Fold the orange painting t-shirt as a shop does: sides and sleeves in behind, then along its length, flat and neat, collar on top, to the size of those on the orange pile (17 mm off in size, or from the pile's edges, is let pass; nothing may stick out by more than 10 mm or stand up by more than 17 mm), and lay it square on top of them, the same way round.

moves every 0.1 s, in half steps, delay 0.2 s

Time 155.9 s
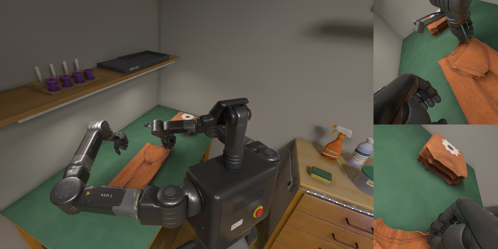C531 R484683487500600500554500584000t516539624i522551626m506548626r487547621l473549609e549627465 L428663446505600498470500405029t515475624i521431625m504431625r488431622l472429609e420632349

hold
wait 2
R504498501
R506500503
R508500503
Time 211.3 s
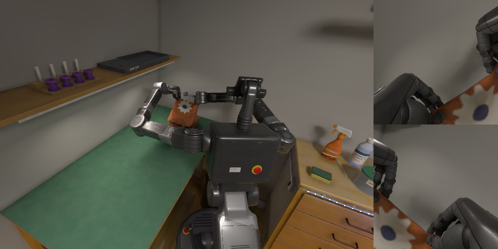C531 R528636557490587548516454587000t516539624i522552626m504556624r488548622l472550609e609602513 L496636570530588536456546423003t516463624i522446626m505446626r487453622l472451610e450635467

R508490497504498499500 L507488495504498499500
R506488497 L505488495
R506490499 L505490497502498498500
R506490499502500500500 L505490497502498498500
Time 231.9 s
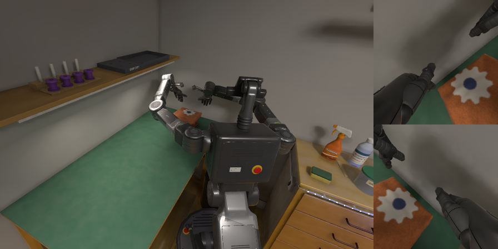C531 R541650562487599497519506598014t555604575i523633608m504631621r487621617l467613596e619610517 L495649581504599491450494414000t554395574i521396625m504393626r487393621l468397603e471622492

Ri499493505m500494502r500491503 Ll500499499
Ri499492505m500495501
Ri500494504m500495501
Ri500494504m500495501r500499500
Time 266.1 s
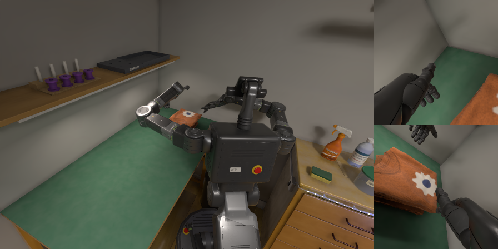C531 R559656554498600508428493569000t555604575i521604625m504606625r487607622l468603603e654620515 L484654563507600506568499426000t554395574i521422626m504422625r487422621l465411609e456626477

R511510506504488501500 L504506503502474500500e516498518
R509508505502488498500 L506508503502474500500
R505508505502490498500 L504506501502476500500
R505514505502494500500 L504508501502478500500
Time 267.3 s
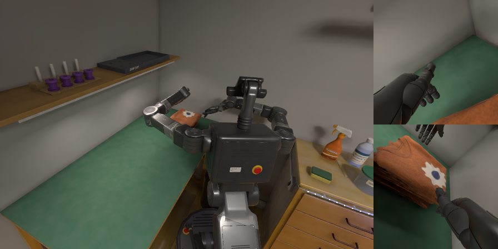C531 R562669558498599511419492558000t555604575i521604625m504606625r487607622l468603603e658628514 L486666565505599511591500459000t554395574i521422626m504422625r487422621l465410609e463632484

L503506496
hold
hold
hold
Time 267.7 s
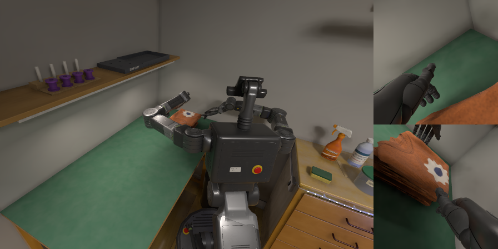C531 R562672559498599511419492558000t555604575i521604625m504606625r487607622l468603603e658629514 L486671564505599511591500459000t554395574i521422626m504422625r487422621l465410609e462632484

R500498498
R498498500
R496498499
R496498499
R496496501
R494496501
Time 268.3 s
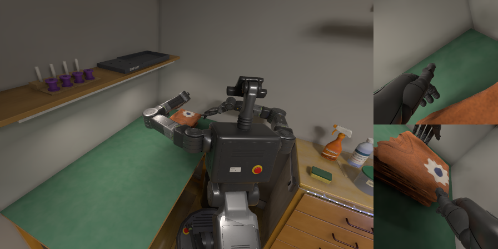C531 R561672559498599511419492558000t555604575i521604625m504606625r487607622l468603603e657629514 L486671564505599511591500459000t554395574i521422626m504422625r487422621l465410609e462632484

R494498501
R494498501
R494498503
R494498501
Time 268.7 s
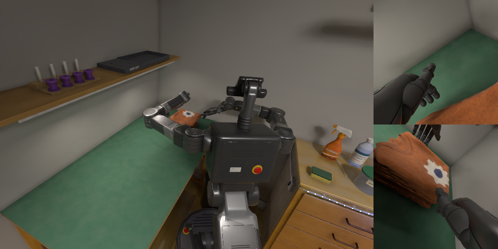C531 R560672560498599511419492558000t555604575i521604625m504606625r487607622l468603603e656629515 L486671564505599511591500459000t554395574i521422626m504422625r487422621l465410609e462632484

R494498501
R494498501
R494496503
R494496503 Ll499498499
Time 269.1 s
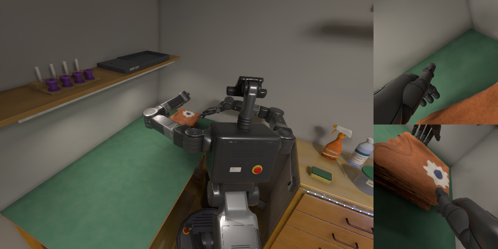C531 R558672560498599511419492558000t555604575i521604625m504606625r487607622l468603603e654629515 L486671564505599511591500459000t554395574i521422626m504422625r487422621l465409609e462632484

R494498501
R494498501
R496498501
R496498501 Ll499496498
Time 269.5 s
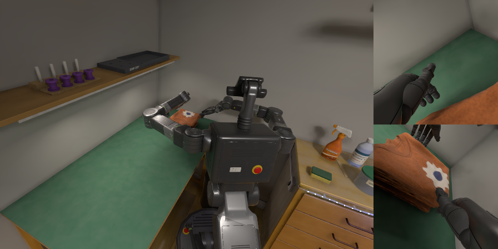C531 R556672561498599511419492558000t555604575i521604625m504606625r487607622l468603603e652629516 L486671564505599511591500459000t554395574i521422626m504422625r487422621l465411609e462632484

R496498499
R496498499
hold
hold
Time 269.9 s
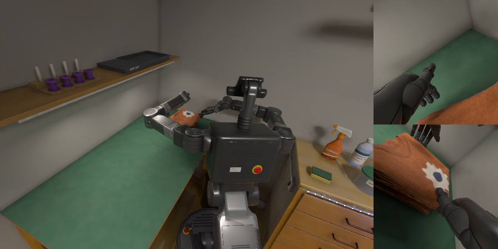C531 R555672562498599511419492558000t555604575i521604625m504606625r487607622l468603603e651629516 L486671564505599511591500459000t554395574i521422626m504422625r487422621l465410609e462632484

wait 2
R500496500
R498498500
R496498501
R496498501
R496498501
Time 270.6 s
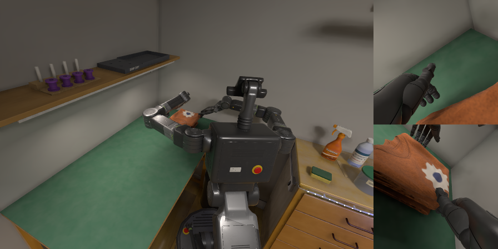C531 R555672562498599511419492558000t555604575i521604625m504606625r487607622l468603603e650629516 L486671564505599511591500459000t554395574i521422626m504422625r487422621l465410609e462632484

R494496499
R494496499
R496498501
R498498502
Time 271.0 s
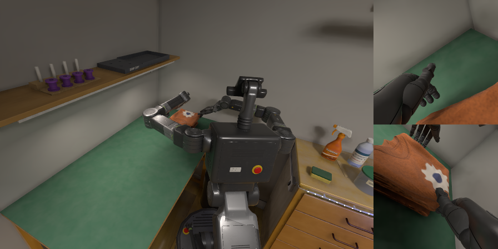C531 R554672563498599511419492558000t555604575i521604625m504606625r487607622l468603603e649629517 L486671564505599511591500459000t554395574i521422626m504422625r487422621l465410609e462632484

R498498500
R498498500
hold
hold
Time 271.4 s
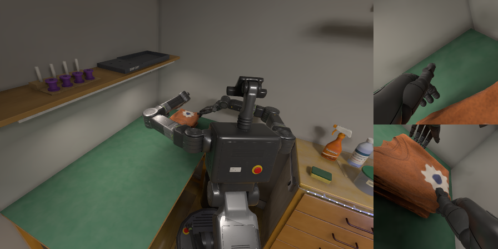C531 R552671563498599511419492558000t555604575i521604625m504606625r487607622l468603603e647629517 L486671564505599511591500459000t554395574i521422626m504422625r487422621l465410609e462632484

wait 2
L507500509
L511502520
L516502529
L520502533500498500500
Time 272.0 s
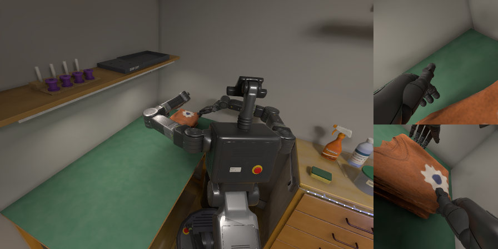C531 R552671563498599511419492558000t555604575i521604625m504606625r487607622l468603603e647629517 L487671565505599511591500459000t554395574i521422626m504422625r487422621l465410609e463632484

L521504537
L522506542
L522504542502498500500
R500498498 L523504540
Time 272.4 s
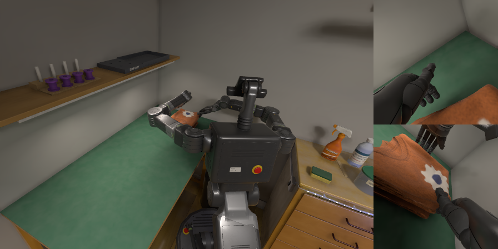C531 R552672563498599511419492558000t555604575i521604625m504606625r487607622l468603603e647629517 L491673573505599510592500460000t554395574i521422626m504422625r487422621l465410609e471633491

L523504540l499498499
L521504537
L516502531500498502500
L515502524
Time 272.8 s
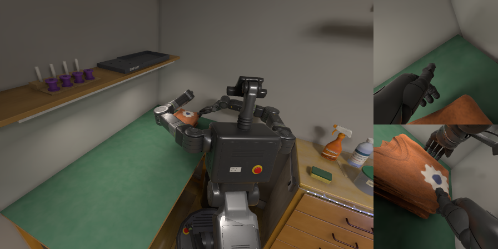C531 R552672563498599511419492558000t555604575i521604625m504606625r487607622l468603603e647629517 L494674581505599511592500461000t554395574i521422626m504422625r487422621l465410609e477633496

L512500512
L510498501
L509498495
L511498493
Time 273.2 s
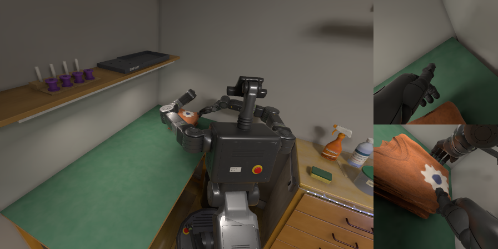C531 R552672563498599511419492558000t555604575i521604625m504606625r487607622l468603603e647629517 L497675586504599510592500462000t554395574i521422626m504422625r487422621l465411609e484633499

L513498494
L515498494
L513498494
L511498493
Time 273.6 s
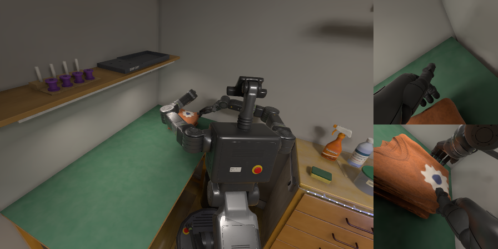C531 R552671563498599511419492558000t555604575i521604625m504606625r487607622l468603603e647629517 L500675585504599511592500462000t554395574i521422626m504422625r487422621l465411609e485633500

L511498493
L511498495
hold
hold
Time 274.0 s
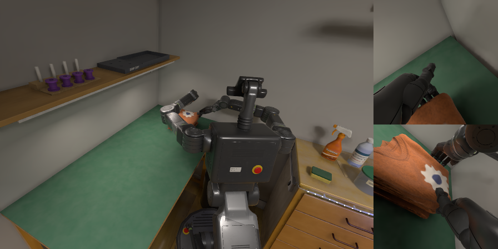C531 R552671563498599511419492558000t555604575i521604625m504606625r487607622l468603603e647629517 L502675584504599511592500462000t554395574i521422626m504422625r487422621l465411609e485633500

hold
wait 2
L498496498
hold
hold
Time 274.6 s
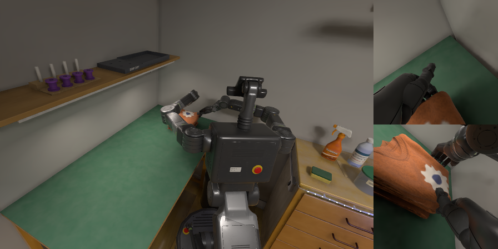C531 R552671563498599511419492558000t555604575i521604625m504606625r487607622l468603603e647629517 L502675584504599511592500462000t554395574i521422626m504422625r487422621l465411609e485633500

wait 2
R498498500
R496498499
R494498499
R494498499
R494498499
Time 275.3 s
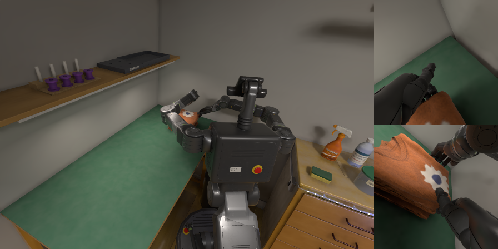C531 R552671563498599511419492558000t555604575i521604625m504606625r487607622l468603603e646629517 L502675584504599511592500462000t554395574i521422626m504422625r487422621l465410609e485633500

R494498499
R494500499
R494500499
R494500499 Li499502499
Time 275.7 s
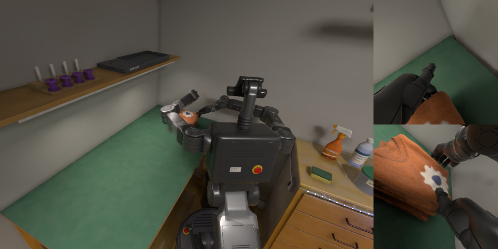C531 R550671564498599511419492558000t555604575i520602625m504606625r487607622l468603603e645629517 L502675584504599511592500462000t554395574i521422626m504422625r487422621l465410609e485633500

R494500499 Lm500502500
R494500499 Li499503498
R494502499 Li500504499m500503500
R494502499 Li500505499m500504500
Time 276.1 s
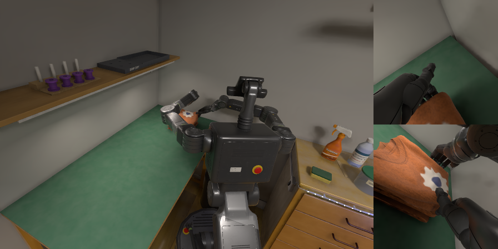C531 R550671564497599511419491558000t555604575i520600626m504606625r487607622l468603603e644629517 L502675584504599511592500462000t554395574i521422625m504422625r487421621l465410609e485633500

Li501505501
Li501505501m500504500
Li501505502m500504499
L505498497
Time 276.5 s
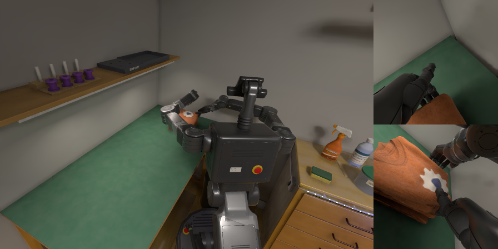C531 R549671564497599512419491558000t555604575i519599626m504606625r487607622l468603603e644629517 L502675584504599511592500462000t554395574i521422625m504422626r487421621l465410609e485633500

Li500505500m500503498
Li499503498
L504500499500500498500i499498498m500503498
Li498497498
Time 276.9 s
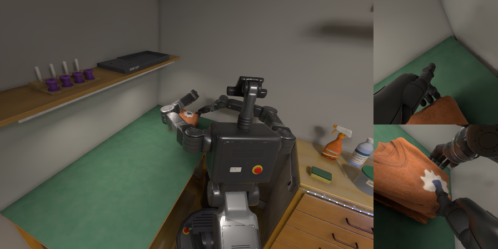C531 R549671564497599512419491558000t555604575i519599626m504606625r487607622l468603603e644629518 L502675584504599511592501462000t554395574i522423626m504422625r487421621l464409609e485633500

Li498499498m501503499
L505496497i499501499m501503500
Li501502501m501504501r500501501
Li502503502r501502501
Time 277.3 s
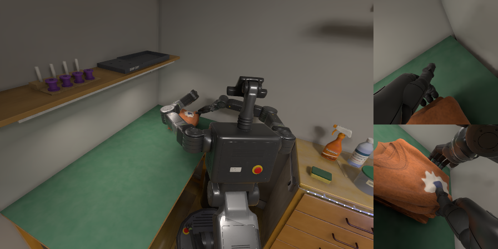C531 R549671564497599512419491558000t555604575i519599626m504606625r487607622l468603603e644629518 L502675584504599511593500462000t554395574i520420624m504421625r487421621l464409609e485633500

Li503507502m500506501r501503501
R499500496 Lm499506500r501504500
R499496496 Li502507501m499506499r500504499l500499499
R501492496 Li500506499m499505497r499503498
R504488499 Li498501498m499502497r499499499
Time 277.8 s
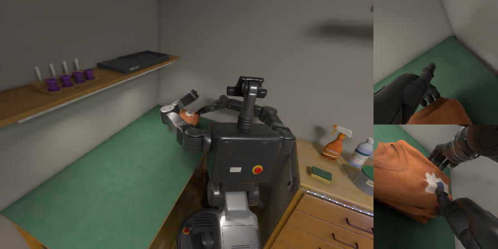C531 R549671564497599511419491558000t555604575i519600626m504606625r487607622l468603603e644629518 L501675584504599511593500462000t554395574i523423627m504423626r488423622l464409609e485633500

R508488497 Li496492498m499498497r500497500l499496498
R511490495 Li495493498m500494499
R513492494 Li498495500m501494501
R513492494 Li501500501m501497502r500499500l499497499
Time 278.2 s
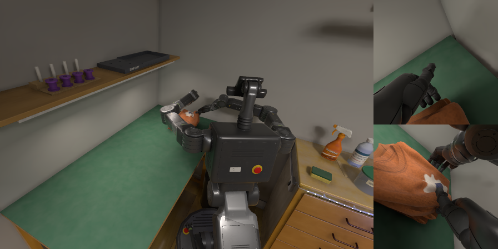C531 R549670564498599511419492558000t555604575i521604625m504606625r487607622l468603603e644628518 L502675584505599511592500462000t554395574i521425625m503426623r487424621l465411609e485633500

R515494494 Li503501501m501500502
R517494492 L498496500m500502501
R519494491 Li501501500l500501500e500492502
R519494491 L496494499l500501500
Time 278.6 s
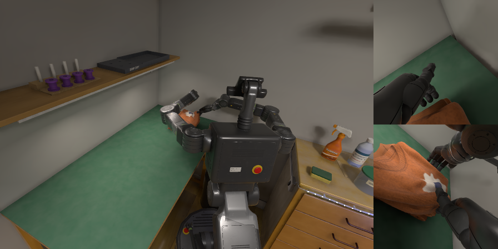C531 R552669563498599511419492558000t555604575i521604625m504606625r487607622l468603603e648628517 L502675584505599511592500462000t554395574i521421625m504421625r488422621l464408608e485633500

R518496490 L496494499l500500499
R517494492 L496494501l499496498
R517496492 L496496501
R517496492 L496496501
